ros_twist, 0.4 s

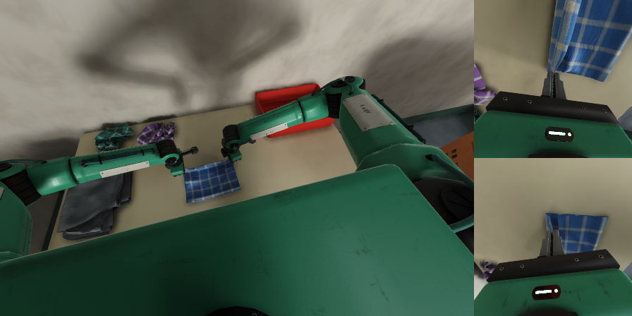R 513 -84 105, 14 4 -99, -96 -22 -14, 3. L 514 154 92, 13 0 -99, -99 0 -13, 2. Base. Head -14 60. Camera 121 -16 800, 48 -12 -87, -25 -97 0

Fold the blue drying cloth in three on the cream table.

right_twist: {linear: {x: -0.079, y: 0.000, z: -0.012}, angular: {x: 0.05, y: -0.12, z: 0.07}}
right_gripper: {position: 0.002}
left_twist: {linear: {x: -0.066, y: -0.002, z: -0.010}, angular: {x: 0.01, y: -0.13, z: 0.00}}
left_gripper: {position: 0.000}
cmd_vel: {linear: {x: 0.000, y: 0.000}, angular: {z: 0.000}}
head: {pan: 0.00, tilt: 0.00}
